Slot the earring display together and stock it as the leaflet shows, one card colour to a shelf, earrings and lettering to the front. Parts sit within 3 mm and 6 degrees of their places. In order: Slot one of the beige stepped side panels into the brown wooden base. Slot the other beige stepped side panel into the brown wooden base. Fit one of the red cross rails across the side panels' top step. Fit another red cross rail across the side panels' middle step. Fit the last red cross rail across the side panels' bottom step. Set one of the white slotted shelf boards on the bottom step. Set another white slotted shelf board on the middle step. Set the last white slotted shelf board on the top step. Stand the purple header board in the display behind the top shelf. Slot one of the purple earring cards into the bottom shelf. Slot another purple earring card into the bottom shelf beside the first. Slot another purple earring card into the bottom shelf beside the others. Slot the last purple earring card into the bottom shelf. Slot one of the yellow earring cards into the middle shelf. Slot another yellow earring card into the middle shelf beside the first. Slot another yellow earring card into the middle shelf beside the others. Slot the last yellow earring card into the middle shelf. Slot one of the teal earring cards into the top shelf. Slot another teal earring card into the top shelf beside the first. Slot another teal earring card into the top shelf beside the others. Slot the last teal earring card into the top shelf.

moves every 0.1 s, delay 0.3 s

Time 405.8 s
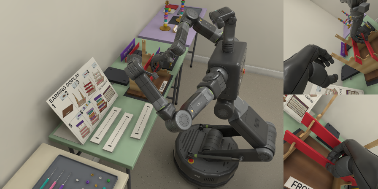C541 R520712553489599507406488532002t515540623i521557625m505557625r487557622l473554609e576651615 L486672501474583550477545414030t515476625i521431625m504431625r488431621l472428609e539691424

R499499500498501497500i499490496
hold
R502499501500500500500t502513495m500496498r501499500l500499500
R503499502
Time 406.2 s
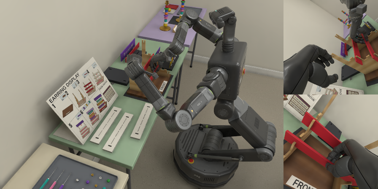C541 R520712553494600506406493533001t516541623i521557625m504557625r487557621l473554609e576651615 L486672501474583550477545414030t515476625i521431625m504431625r488431621l472428609e539691424

R502499503
R501499503
R501499501
hold
R501499500
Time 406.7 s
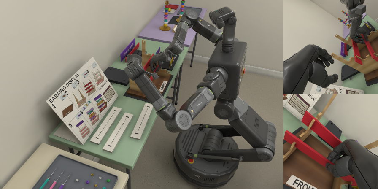C541 R520712553495600505406493533001t516541623i520557625m504557625r488557622l473553609e576652616 L486672501474583550477545414030t515476625i521431625m504431625r488431621l472428609e539691424

hold
hold
R501504500500500499500t503520491i500487495m500495498
R501508501499500498500t503522490i500486494m500494497r500498499
R501511501t503522490
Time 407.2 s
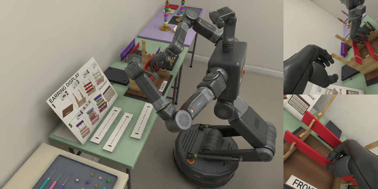C541 R519713553495600505406493533001t516541623i520557625m504557625r488557622l473553609e576652616 L486672501474583550477545414030t515476625i521431625m504431625r488431621l472428609e539691424

R502510501i499485494
R502507501
hold
hold
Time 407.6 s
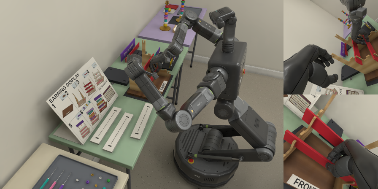C541 R519715553497600505406495533000t516541623i521557625m504557625r488557621l473553609e575653616 L486672501474583550477545414030t515476625i521431625m504431625r488431621l472428609e539691424

hold
R502502502
hold
hold
R503502503
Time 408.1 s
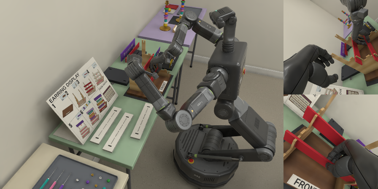C541 R519717553496600505406495533000t516541623i521557625m504557625r488557621l473553609e575654616 L486672501474583550477545414030t515476625i521431625m504431625r488431621l472428609e539691424

hold
hold
R502502502r500499500
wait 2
R501499501500500500500
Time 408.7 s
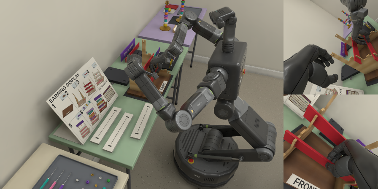C541 R520716554496600504406495532000t516541623i521557625m504557625r488557622l473553609e575654616 L486672501474583550477545414030t515476625i521431625m504431625r488431621l472428609e539691425

hold
hold
hold
R501499500
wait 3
Rt502516494i499489496m500496499
Rt500505499i500497499m500499500r500499500
Rt500499500i500501500m500501500r500501500l500501500
Rt500499500i500501500r500502500l500502500
Rt500498499i500502499m500502499r500503500l500503500
Ri500502500m500503500r500503500l500503500
Rt500493500i500506500m500506500r500507500l501507500
Rt500490501i500507501m500507501r500507500l499512500
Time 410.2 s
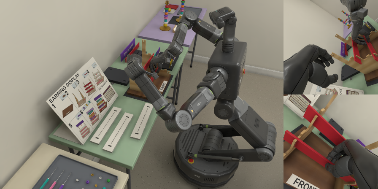C541 R519716554496600504406495533003t516539624i521558625m504558625r488557622l473554609e575654616 L486672501474583550477545414030t515476625i521431625m504431625r488431621l472428609e539691424

Rm500505500l499511500
Rt499495501l500507500
Rm500501500
hold
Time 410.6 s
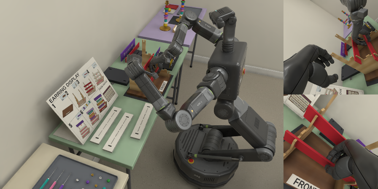C541 R519716554496600505406495533012t516535623i521562625m504562625r488563622l473560609e575654616 L486672501474583550477545414030t515476625i521431625m504431625r488431621l472428609e539691424

R502496501t500499500
R502487501
R500476500501500501500
R492464495501499504500
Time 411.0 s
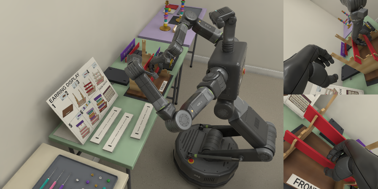C541 R520716554497600504406495533023t515528624i521566626m504566625r487567622l473569609e575654616 L486672501474583550477545414030t515476625i521431625m504431625r488431621l472428609e539691424

R484458487502498508500
R477459480503498511500e493496478
R472463478503497512500e490500474
R467467482502498510500e491500474
